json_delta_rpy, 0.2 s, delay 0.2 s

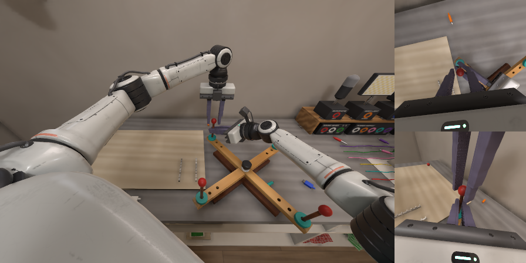R 582 274 124, 13 87 -47, 99 -14 0, 8. L 582 272 178, 1 0 -100, 53 -85 0, 36. Base. Head 36 40. Camera 139 49 527, 62 44 -64, 58 -81 0

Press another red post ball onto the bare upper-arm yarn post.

{"right": {"grip": 0.00}, "left": {"position": {"x": 0.0, "y": 0.3, "z": 6.6}}}
